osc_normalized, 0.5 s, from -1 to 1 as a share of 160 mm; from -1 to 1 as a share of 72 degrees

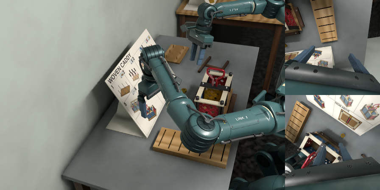R 498 54 193, -1 32 -95, 93 -34 -13, 42. L 417 398 214, 0 0 -100, 0 100 0, 110. Base. Camera -171 993 954, 57 -52 -63, -72 -69 -8

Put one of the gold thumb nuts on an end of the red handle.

[0.144, 0.040, -0.349, 0.107, -0.043, 0.267, 0.24, 0.000, 0.000, 0.000, 0.000, 0.000, 0.000, -1.00, 0.000, 0.000, 0.000]
